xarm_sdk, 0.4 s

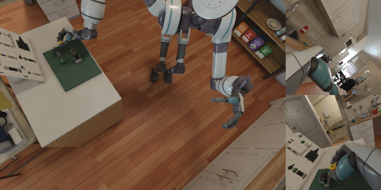R 249 -964 88, 47 -68 -56, -82 -57 0, 19, tips 22 39 153, 29 78 154, 5 78 154. L 791 32 360, 29 -95 -5, -95 -29 -11, 119, tips 21 13 152, 30 -130 154, 6 -130 154. Base. Camera 971 -439 1070, -33 9 -94, -3 99 11
right.set_servo_cartesian([249.5, -963.7, 87.6, 179.9, -56.2, -55.3])
right.set_gripper_position(135)
right.move_thumb(21.8, 38.9, 152.6)
right.move_index(29.3, 78.2, 154.1)
right.move_middle(5.4, 78.2, 154.4)
left.set_servo_cartesian([790.6, 32.3, 360.1, -114.6, -83.3, -138.5])
left.set_gripper_position(850)
left.move_thumb(21.3, 13.5, 151.9)
left.move_index(29.9, -129.6, 153.6)
left.move_middle(5.8, -130.1, 154.5)
base.move(0.0, 0.0, 0.0)

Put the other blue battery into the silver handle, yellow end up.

right.set_servo_cartesian([271.1, -899.7, 143.7, 180.6, -54.5, -61.9])
right.set_gripper_position(31)
right.move_thumb(22.7, 52.7, 148.8)
right.move_index(29.3, 69.2, 151.1)
right.move_middle(6.4, 71.4, 151.9)
left.set_servo_cartesian([790.7, 32.8, 359.9, -114.6, -83.3, -138.5])
base.move(0.1, -0.1, 0.0)
